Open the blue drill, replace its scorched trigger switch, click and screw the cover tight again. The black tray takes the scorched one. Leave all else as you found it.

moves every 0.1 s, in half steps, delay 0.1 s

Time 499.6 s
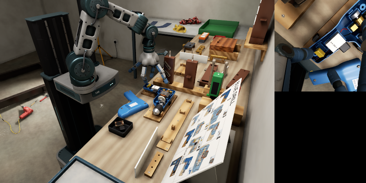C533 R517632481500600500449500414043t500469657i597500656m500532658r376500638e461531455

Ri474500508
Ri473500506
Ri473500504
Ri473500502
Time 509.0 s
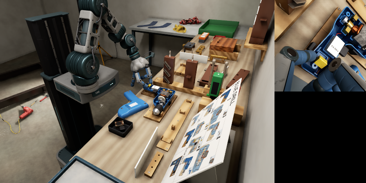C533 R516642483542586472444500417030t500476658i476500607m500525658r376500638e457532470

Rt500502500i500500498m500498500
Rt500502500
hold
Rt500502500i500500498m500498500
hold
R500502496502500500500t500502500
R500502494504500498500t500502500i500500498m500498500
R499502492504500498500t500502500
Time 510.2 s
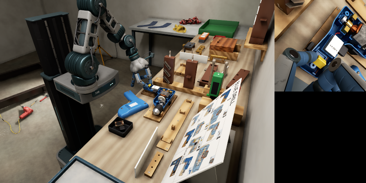C533 R516642482543587474444503417021t500480659i476500602m500520658r376500638e456532468

Rt500505498i500500499m500498500
Rt500506497i500500499m500498500
Rt500506497
Ri500500499m500498500
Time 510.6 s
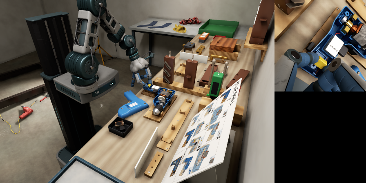C533 R516642482543587474444503417018t500484658i476500601m500520659r376500638e456532468

hold
Rt500504499i500500499
hold
R500500498
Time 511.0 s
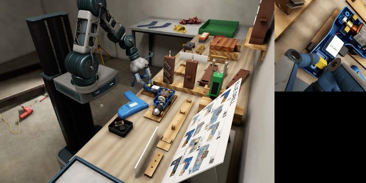C533 R516642483543587474444503417017t500484657i476500601m500521659r376500638e456532468

R500498498
R500496498
R502496500
R502494500t500498500i500500499
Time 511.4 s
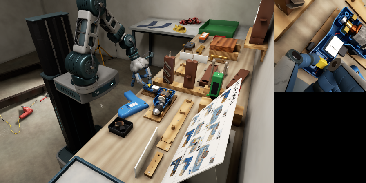C533 R516641482543587474444503417016t500486657i476500600m500521659r376500638e455532468

R502494500
R500496500t500496501m500499500
Rt500499501i500500499
hold
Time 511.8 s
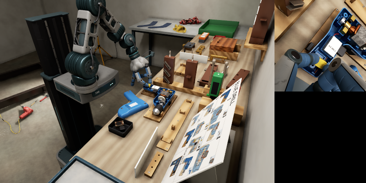C533 R516640482543587474444503417016t500484657i476500600m500519659r376500638e455531467

Rt500501500i500500499
hold
Rt500498500m500502500
Rt500498500
hold
Rt500498500m500502500
hold
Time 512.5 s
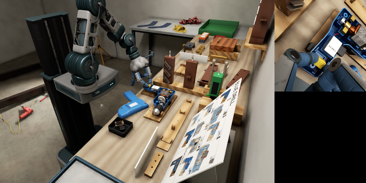C533 R516640482543587474444503417022t500481658i476500599m500522659r376500638e455531467

Rt500498500
Rt500498500m500502500
hold
Rt500498500
Rt500498500m500502500
hold
Rt500498500
Rm500502500
Rt500498500
R500500498500496500500
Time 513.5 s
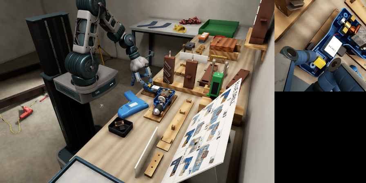C533 R516640482543587474444503417030t500476658i476500599m500526659r376500638e455531467

R502502494498492502500t500498500m500502500
R503504492496494502500
R504506494496498502500t500498500
R502506498m500502500
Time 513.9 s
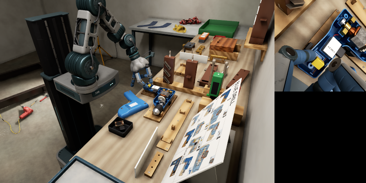C533 R517641481543586474447501415034t500474658i476500599m500527659r376500638e456531467

Rt500498500
hold
R500500500t500498500m500502500
Rt500498500
Rt500497500
hold
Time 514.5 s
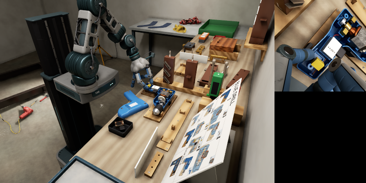C533 R517641481543586474447501415041t500470658i476500599m500530659r376500638e456532468

hold
R500500502m500500499
R502500504
Rm500499499
R500500500m500498499
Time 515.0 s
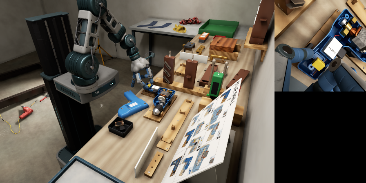C533 R517641482543586474447501415042t500469658i476500599m500530658r376500638e456532468

hold
hold
Rt500503500m500498500
Rt500502501
Rt500502501
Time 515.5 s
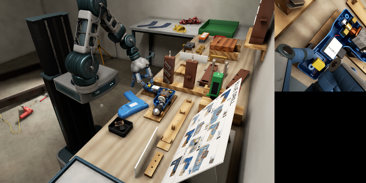C533 R517641482543586474447501415038t500471658i476500599m500528658r376500638e456532468

Rt500502500m500498500
Rt500502500
hold
Rt500502500m500498500
hold
Rt500502500
Rt500502500m500498500
hold
Rt500502500
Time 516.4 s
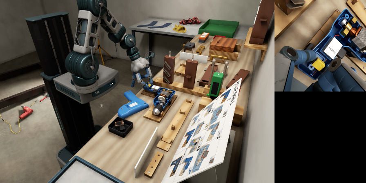C533 R517641482543586474447501415027t500477659i476500599m500523658r376500638e456532468

Rt500502500m500498500
hold
Rt500502500
Rt500502500m500498500
hold
Rt500502500
Rt500502500m500498500
Rt500502500
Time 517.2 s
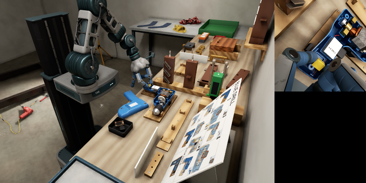C533 R517641482543586474447501415021t500480659i476500599m500520658r376500638e456532468

Rt500502500
Rm500498500
Rt500502500
hold
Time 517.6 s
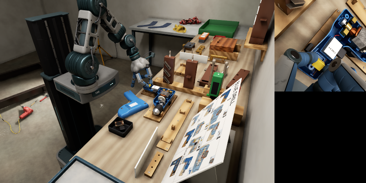C533 R517641482543586474447501415019t500481659i476500599m500520658r376500638e456532468

Rt500502500
hold
Rt500502500
hold
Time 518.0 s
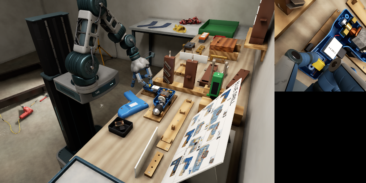C533 R517641482543586474447501415019t500482659i476500599m500520658r376500638e456532468

hold
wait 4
R500500500
R500498500
R500496500
